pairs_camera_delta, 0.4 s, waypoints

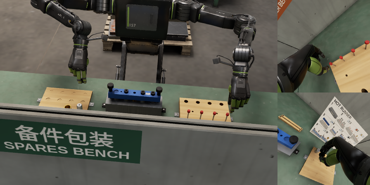R -246 -61 1390, -5 74 67, -7 67 -74, 13, tips 15 32 124, 24 59 126, 6 60 126, -10 42 57, -22 42 51. L 390 59 1320, -4 74 67, 8 -67 74, 20, tips 15 -22 125, 15 -72 125, 6 -43 75, -10 -40 66, -22 -39 60. Base. Camera 1869, 4 -73 -68

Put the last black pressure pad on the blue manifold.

R: position x=+130 y=+8 z=-8 rotation rx=+0.0 ry=-0.3 rz=+0.4 grip=-13 thumb thumb_x=+1 thumb_y=+9 thumb_z=-2 index index_x=+0 index_y=-3 index_z=-1 middle middle_x=+0 middle_y=-5 middle_z=-2 ring ring_x=+0 ring_y=+0 ring_z=+0 little little_x=+1 little_y=-1 little_z=+0 | L: position x=+1 y=+1 z=+1 grip=+1 thumb thumb_x=+0 thumb_y=+0 thumb_z=+0 index index_x=-1 index_y=-1 index_z=+0 middle middle_x=+0 middle_y=+0 middle_z=+0 ring ring_x=+0 ring_y=+0 ring_z=-1 little little_x=+1 little_y=+0 little_z=+0 | base forward=+0 left=+0 turn_left=+0.0
